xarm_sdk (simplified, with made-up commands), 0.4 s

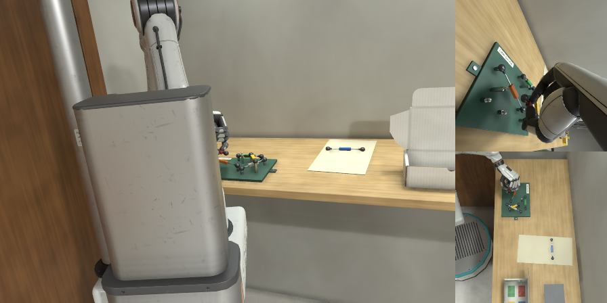R 538 -24 79, -29 -50 -81, 82 -57 6, 0, tips 24 52 154, 26 79 156, 9 64 89, -15 61 80, -31 59 72. Camera -706 -171 496, 94 10 -31, 7 -99 -11
arm.set_servo_cartesian([537.9, -24.5, 79.0, 176.1, 35.3, 52.8])
arm.set_gripper_position(0)
arm.move_thumb(24.1, 51.6, 154.1)
arm.move_index(25.9, 79.3, 156.3)
arm.move_middle(9.4, 64.1, 89.2)
arm.move_ring(-14.6, 61.1, 79.7)
arm.move_little(-31.1, 59.4, 72.4)

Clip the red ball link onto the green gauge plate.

arm.set_servo_cartesian([536.8, 24.0, 51.4, 177.9, 34.5, 60.4])
arm.move_thumb(25.4, 64.3, 148.1)
arm.move_index(28.0, 67.2, 149.3)
arm.move_middle(9.4, 63.6, 89.7)
arm.move_ring(-14.9, 61.5, 79.4)
arm.move_little(-30.1, 58.8, 72.8)
